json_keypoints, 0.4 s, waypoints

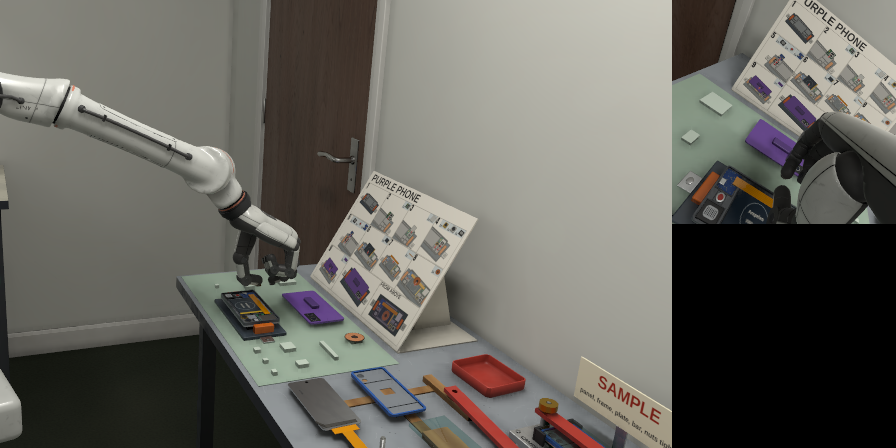R 662 -132 850, 1 3 -100, 98 -22 1, 2, tips 25 49 154, 26 83 156, 9 62 105, -14 57 93, -30 56 85. Base. Camera -102 -1286 1395, 61 75 -28, 79 -61 8
{"arm": {"points": [660.4, -135.5, 969.9, 650.9, -129.8, 849.8, 672.8, -134.6, 850.0], "thumb": [24.6, 48.9, 153.9], "index": [26.0, 83.0, 156.3], "middle": [8.6, 62.0, 104.8], "ring": [-13.8, 57.5, 93.5], "little": [-30.2, 55.5, 84.9]}, "base": [0.0, 0.0, 0.000]}

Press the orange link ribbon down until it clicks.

{"arm": {"points": [654.7, -132.0, 968.5, 643.9, -125.3, 848.6, 667.1, -130.4, 848.6], "thumb": [23.7, 48.6, 154.7], "index": [25.7, 84.7, 157.0], "middle": [8.3, 62.1, 105.1], "ring": [-13.9, 57.7, 93.7], "little": [-29.9, 55.5, 85.4]}, "base": [-0.1, 0.1, 0.000]}
